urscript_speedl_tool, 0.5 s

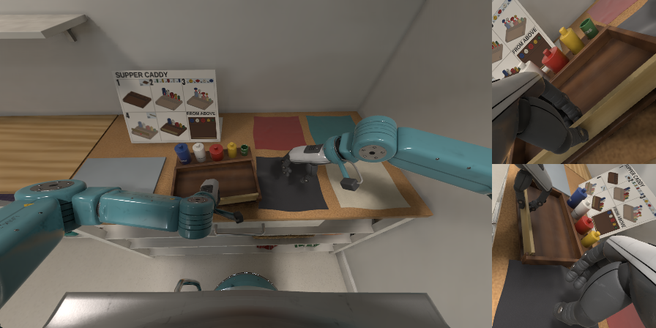R 149 413 278, 0 100 0, -82 0 57, 32, tips 16 23 125, 21 70 125, 4 70 125. L -101 511 244, 0 100 9, 14 9 -99, 2, tips 14 -38 124, 21 -55 125, 4 -55 125. Base. Head 0 52. Camera 1356, 0 79 62, 100 0 0

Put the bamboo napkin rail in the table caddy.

speedl(in_tool([0.000, 0.000, 0.000, 0.00, 0.00, 0.00]), a=5) # right
rq_move(169) # right
set_thumb([0.000, 0.000, 0.000]) # right
set_index([0.000, 0.000, 0.000]) # right
set_middle([0.000, 0.000, 0.000]) # right
speedl(in_tool([0.000, -0.001, -0.013, 0.00, 0.00, 0.00]), a=5) # left
rq_move(255) # left
set_thumb([0.000, 0.000, 0.000]) # left
set_index([0.000, 0.000, 0.000]) # left
set_middle([0.000, 0.000, 0.000]) # left
set_base([0.000, 0.000, 0.000])
set_head([0.00, 0.00])
